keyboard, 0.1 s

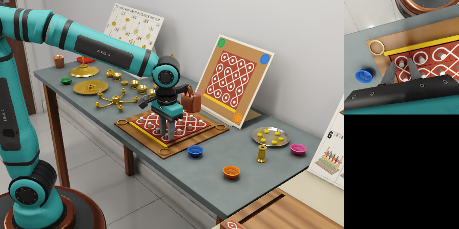R -19 669 1136, 0 100 0, -63 0 78, 32. Camera 703, 0 46 89, 100 0 0

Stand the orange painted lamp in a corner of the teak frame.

> r3 e1
